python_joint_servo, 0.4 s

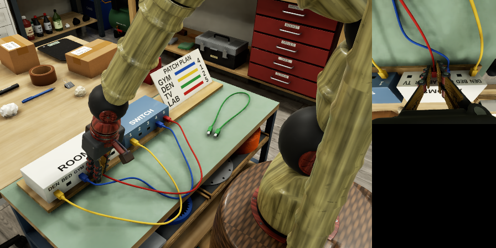R joints -20 -12 63 97 -28 15 46, 514 143 42, 35 -1 -94, 0 100 -1, 13. Torso joints 128. Base. Camera -49 496 670, 48 -64 -60, -79 -61 0
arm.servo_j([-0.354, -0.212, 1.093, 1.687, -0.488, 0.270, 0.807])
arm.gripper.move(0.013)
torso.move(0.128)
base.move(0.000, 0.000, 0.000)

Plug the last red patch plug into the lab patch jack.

arm.servo_j([-0.356, -0.223, 1.102, 1.686, -0.499, 0.273, 0.823])
arm.gripper.move(0.028)
base.move(0.000, 0.000, 0.001)
